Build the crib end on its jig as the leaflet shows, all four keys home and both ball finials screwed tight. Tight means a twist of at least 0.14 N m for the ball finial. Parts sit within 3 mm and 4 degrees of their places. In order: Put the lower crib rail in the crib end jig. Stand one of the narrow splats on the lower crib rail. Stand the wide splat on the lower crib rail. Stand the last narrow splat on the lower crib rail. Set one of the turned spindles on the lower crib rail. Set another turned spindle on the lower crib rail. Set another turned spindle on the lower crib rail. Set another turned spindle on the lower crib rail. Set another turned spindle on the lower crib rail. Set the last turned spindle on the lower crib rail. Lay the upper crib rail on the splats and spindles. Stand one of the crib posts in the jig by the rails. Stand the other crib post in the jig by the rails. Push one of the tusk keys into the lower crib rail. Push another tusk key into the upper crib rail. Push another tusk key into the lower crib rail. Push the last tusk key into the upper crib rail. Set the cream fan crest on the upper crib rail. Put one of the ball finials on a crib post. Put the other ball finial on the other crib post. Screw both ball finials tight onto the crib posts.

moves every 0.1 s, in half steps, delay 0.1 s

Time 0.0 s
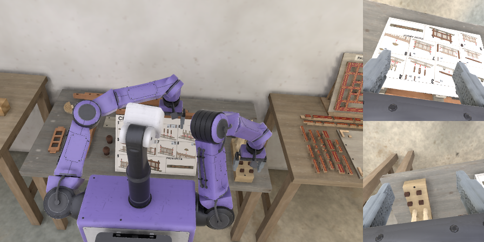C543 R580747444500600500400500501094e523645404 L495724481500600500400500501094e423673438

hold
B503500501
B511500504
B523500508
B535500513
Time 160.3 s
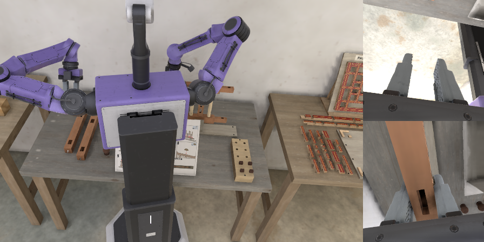C543 R497739567500600500497500400032e558635536 L380721515498588452600500497035e335666471

hold
hold
hold
R498504500500500500500
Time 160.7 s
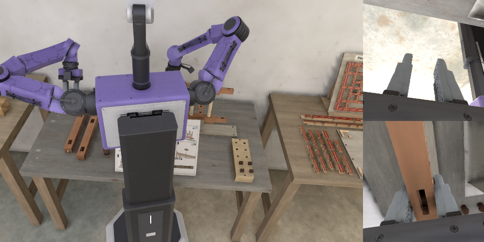C543 R498740567500600501497501400032e557635536 L380721514498588453600500497035e335666471

hold
hold
R500498500
hold
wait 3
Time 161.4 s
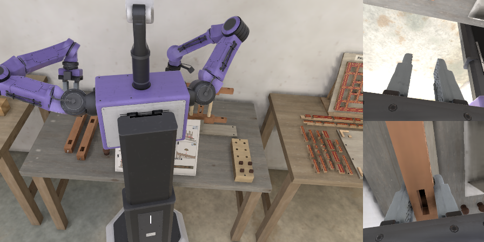C543 R498740567500600500497500400032e557635536 L380721515498588452600500497035e335666471

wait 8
R500502500500500500518 L498518504500522498534
R500506498 L497536508500544494500
L495558514499570492500
R500502500 L495570520499586488500
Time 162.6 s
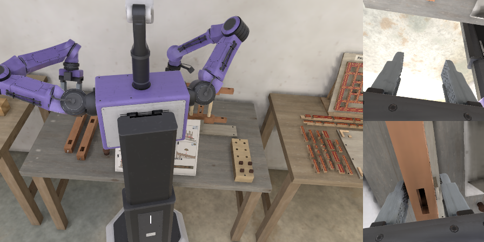C543 R497740567500600501497501400050e557635536 L380723515495588453599499488069e335666472

R500480500 L494578524499596488500
R500454500 L494582526501600486500
R500422498 L494582526501602486500
R500398498e526476450 L496582524501602486500
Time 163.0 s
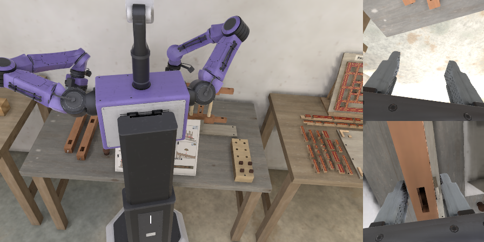C543 R497737567500600501497501400050e559634533 L379736519477589460578492438069e338663482

R500380498e528474444 L498582526501602486500
R498374498e532484450 L498582526501602486500
R500390500e533498464 L500584528501602486500
R500414500e529510482 L500584528501602486500
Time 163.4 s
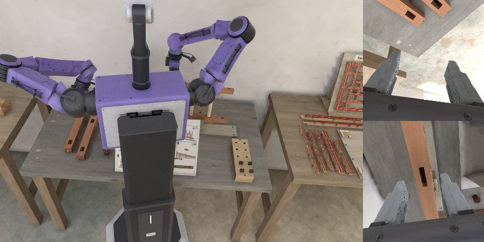C543 R497722567500600501497501400050e562631527 L378747522466590473540488409069e339664486

R500448500e521512493 L502584530501602486500
L504582530501602486500
R500490500 L506582528501602486500
L506582526501602486500e494530496
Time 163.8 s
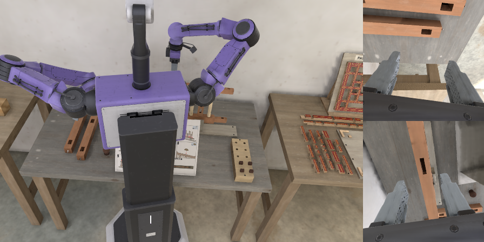C543 R497711567500600501497501400050e566632524 L378762528464593495478487403069e339667489

L508582527501602486500e491530491
L508584527501602486500e491528491
L508582527501602486500e493528491
L510582525501602486500
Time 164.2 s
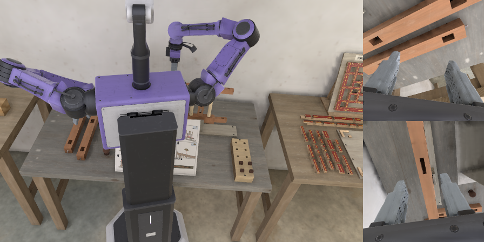C543 R497710567500600501497501400050e566632524 L380775532474596513430490430069e338671489

L510582523501602486500
L510580523501598486500
L509572519501588488500
L507558515501572490500e505512516
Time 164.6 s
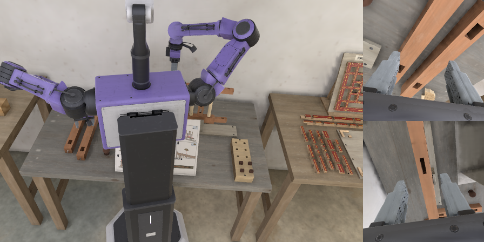C543 R497711567500600500497500400050e566632524 L381786535488597522405495470069e338674490

L503538510501548492500e503508510
hold
hold
hold
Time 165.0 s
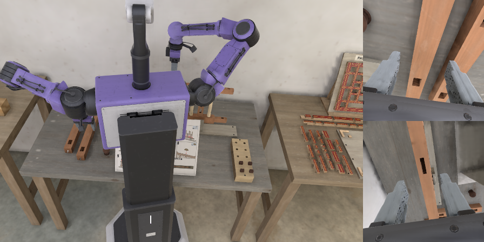C543 R497711567500600500497500400050e566632524 L382794537500597524400500502069e339676492

hold
hold
L498518504
L497538508502500500500
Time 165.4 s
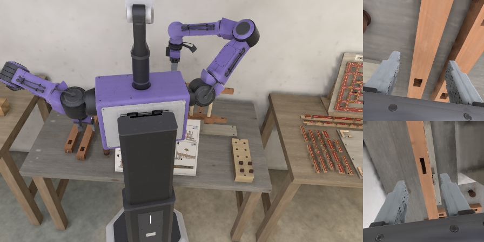C543 R497710567500600500497500400050e566632524 L382795537501597524400500503069e339676492

L497560512
L499572516
L501568516
L501558514
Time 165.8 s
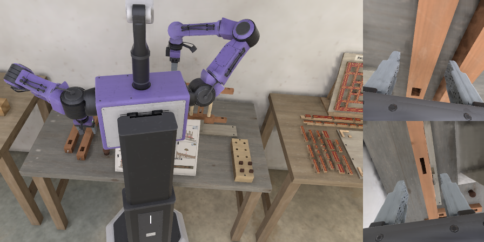C543 R497710567500600501497501400050e566632524 L382803539501597524400500503069e341681496

L501536508
hold
L500508500
hold
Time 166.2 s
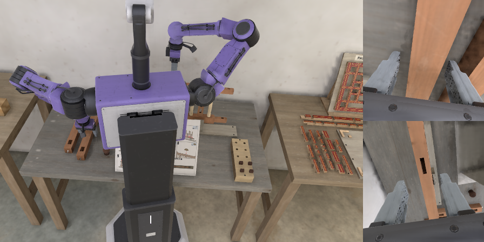C543 R497711567500600500497500400050e566632524 L382809541501597524400500503069e343686500

hold
L500500502500500500460
L500500500500500500460
L500498500500500500460
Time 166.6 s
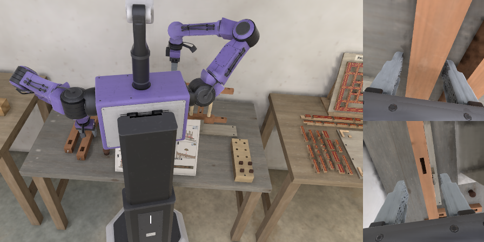C543 R497711567500600500497500400050e566632524 L382809541501597524400500503045e343686500

L500500500500500500460
L500500500
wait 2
L500476500e493484489
L500452500498498500500e487470483
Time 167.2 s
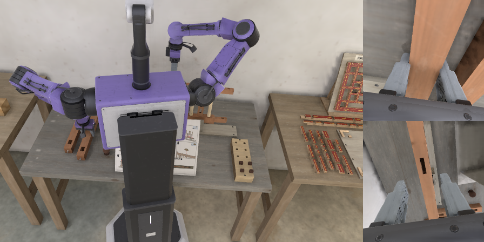C543 R497711567500600500497500400050e566632524 L382809541501597524400500503040e343686500

L502432500496494496500
L506428498491490491500
L510434501483484483500
L514444505476478476500
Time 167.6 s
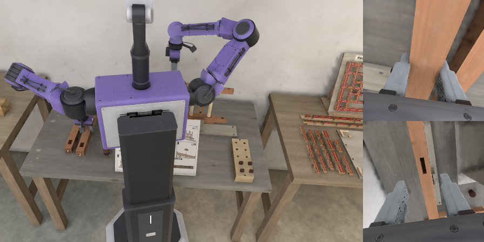C543 R497710567500600500497500400050e566632524 L382799540504598520400504499040e341678497

L517450513472472472500e508458505
L521452517470470470500
L525452522470468470500
L528454524470468468500
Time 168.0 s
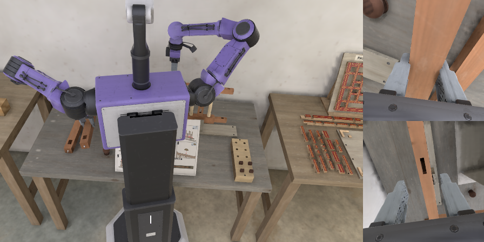C543 R497711567500600500497500400050e566632524 L385792542516599506403517482040e342673497

L530454526470468468500
L530456526470470468500
L528456528470470468500
L526458530472468468500
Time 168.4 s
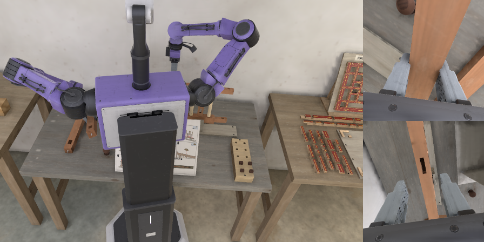C543 R497710567500600500497500400050e566632524 L389786546530595495410526464040e342674497

L524460530470468470500
L522460532470468470500
L520462531470468470500
L520464533470468470500
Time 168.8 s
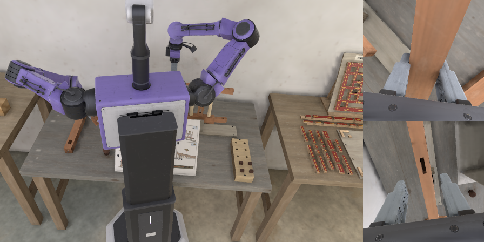C543 R497710567500600500497500400050e566633524 L392780550547587486423532445040e342678498

L518466533470468470500
L516468535470468470500
L516468533470468470500
L514470535470470470500
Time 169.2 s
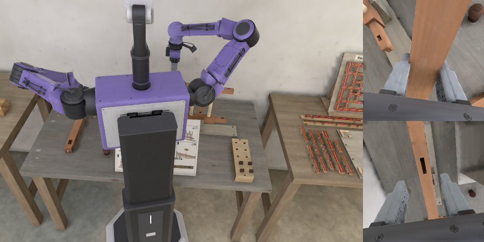C543 R497711567500600500497500400050e566633524 L395774556565574482442532425040e344683501

L514472535470470470500
L514474535470470470500e511542513
L516476533470468472500e508550507
L514478533468468470500e508556501
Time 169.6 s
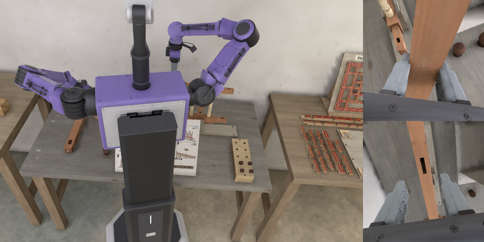C543 R497711567500600500497500400050e566632524 L397771561577561482458527414040e345686504

L516480531468468470500e508558499
L516484529470470470500e510560499
L520486527470470470500e510558497
L522488524470470468500e511556493
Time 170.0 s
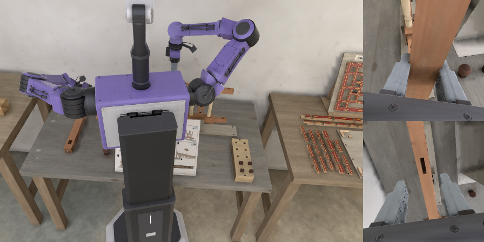C543 R497710567500600500497500400050e566632524 L400768566589543487479515403040e347697504

L527492520470470468500e509554487
L531496516472472470500e509552487
L539498509479480479500e505544484
L544502503
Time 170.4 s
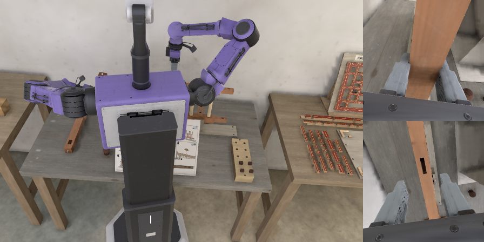C543 R497711567500600500497500400050e566632524 L405767569596527496495502400040e349706502

L536502501
hold
hold
hold
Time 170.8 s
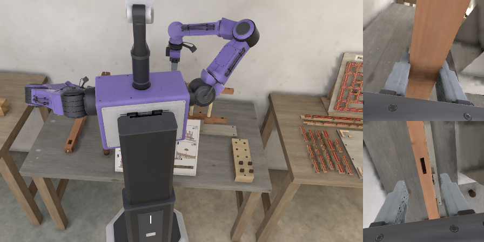C543 R497711567500600500497500400050e566632524 L409768570597525497497500400040e349708501

hold
L508500499
L516502499498498498500
L522502500
L524500500
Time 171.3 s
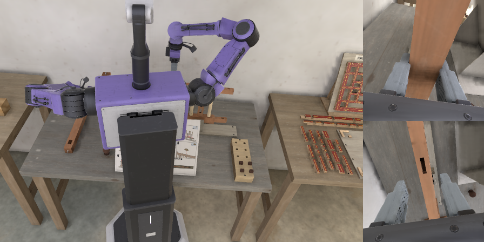C543 R497711567500600500497500400050e566632524 L410768569597524497497500400040e349708501

L522498498
L520498497500500500500
L514498499
hold
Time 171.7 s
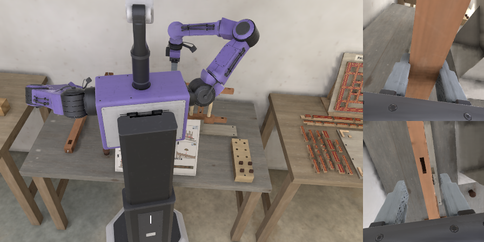C543 R497711567500600500497500400050e566632524 L413768569597524498498499400040e350708501

hold
hold
hold
L514498499
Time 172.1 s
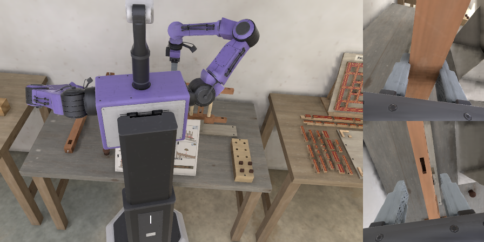C543 R497711567500600500497500400050e566632524 L414768569597524498498499400040e350708502

L528498498
L544498497
L554498498
L558498498
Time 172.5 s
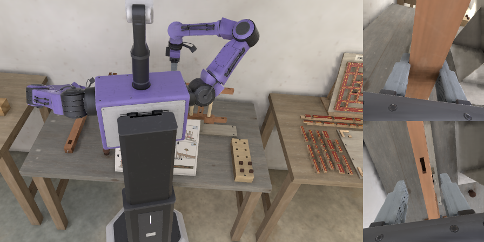C543 R497711567500600500497500400050e566632524 L420768569597525498498499400040e350709502

L558498498
L550498497
L540498499
L530498498
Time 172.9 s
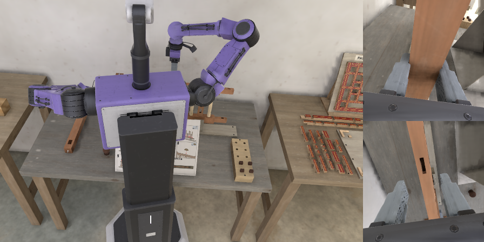C543 R497711567500600500497500400050e566632524 L427768569597524498498499400040e351710503

L524498500
L516498499
hold
hold
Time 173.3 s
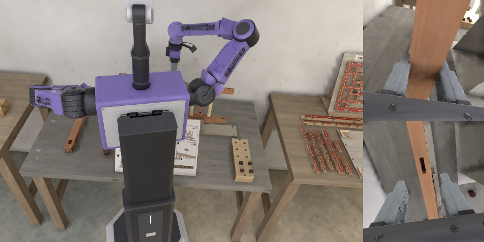C543 R497711567500600500497500400050e566632524 L431768569597525498498499400040e352710504

hold
hold
L502498500
hold
hold
hold
L500498500
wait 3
L500498500500500500520
L502500500
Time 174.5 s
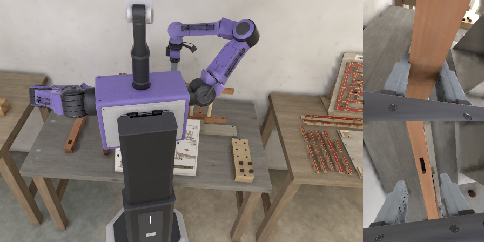C543 R497711567500600500497500400050e566632524 L431768569597525497498499400040e352710504

L504500498
L504502498
hold
hold
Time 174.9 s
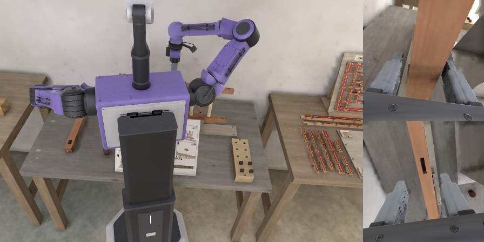C543 R497711567500600500497500400050e566632524 L431768569597525497498499400060e352710504

hold
L490498499
L474494500
L450488501
L428482503
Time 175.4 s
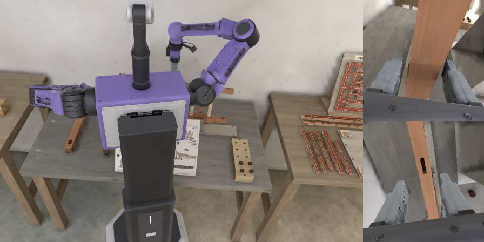C543 R498711567500600500497500400050e566632524 L428768569597525497498499400060e351710503

L424480503
L434484501
L456488499
L476494500
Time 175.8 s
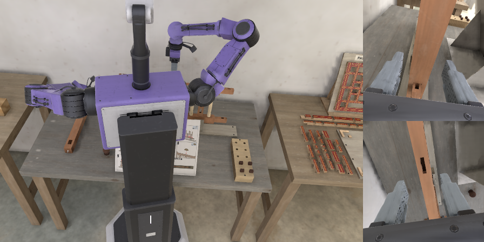C543 R497711567500600500497500400050e566632524 L417765569597525498498499400060e349707501

hold
hold
hold
hold
B497500505
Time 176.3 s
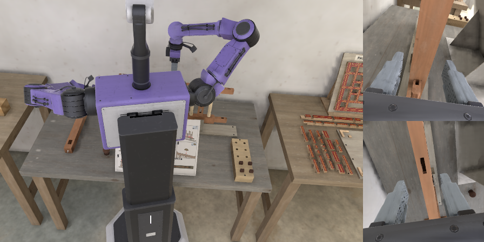C543 R497711567500600500497500400050e566632524 L416765569597525498498499400060e349707501

B489500517
B477499534
R497496492 L497496492 B466499549
B459498560
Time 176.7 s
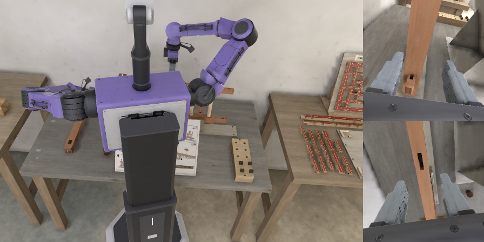C543 R493711565500600500502500400050e564632525 L412765563597525502502499400060e348707490

R498496489502498500500 B454497567
R500500498 B453497570
B454497566
B459498560
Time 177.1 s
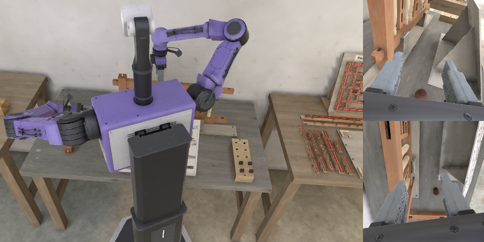C543 R477710546500600501524501403050e553632523 L398765527594524523524499403060e352707438

B467498549
B477499534
R499502506 B488500517
B499500509
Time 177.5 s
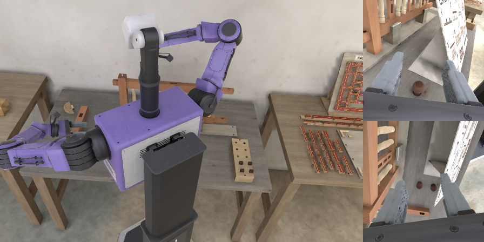C543 R470710534500600501536501407050e549632522 L394764506590525535536500407060e357707417

R502504510498502499500 L502502510 B508500519
R499502506 L499502506 B515500537
L496502500 B521501554
B525501565
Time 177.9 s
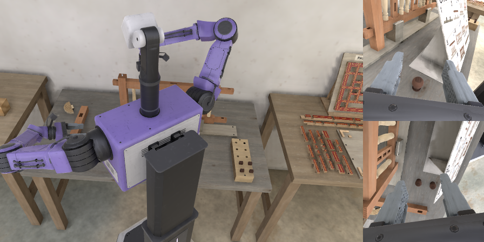C543 R463711536500600500540500409050e543632527 L389764504589525539541499409060e356707412

R492500497 L493502496 B527502572
R496500499500498500500 B528502572
R500500500 B527502569
B523501559
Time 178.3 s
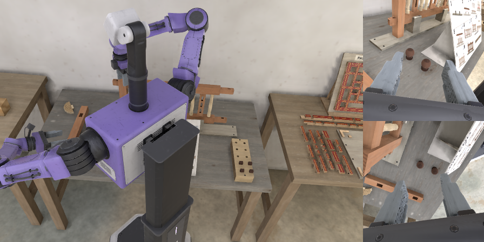C543 R433711538500600500558500418050e514632545 L367765491579525556558499419060e354707395

B518501548
B513501532
R507498499 B506500515
R507500502 L505498503
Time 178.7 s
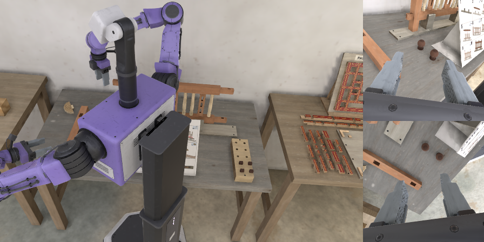C543 R411711535500600500570500428050e490632554 L353765479570524567570499428060e355707382

hold
hold
R500500500500502500500
hold
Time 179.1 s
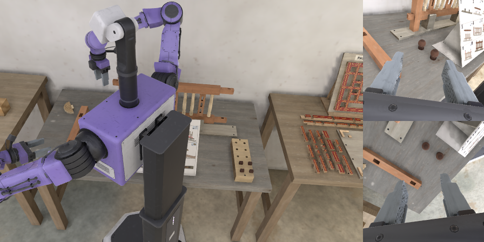C543 R413711535500600500570500428050e491632554 L354764479570525567569499428060e355707383

hold
hold
hold
Re499512511
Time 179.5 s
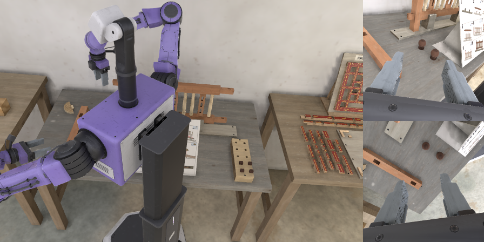C543 R413711535500600500569500428050e491632554 L354765479570525567569499428060e355707383

Re500538534
Re500564552
Re497582561
Re496588559
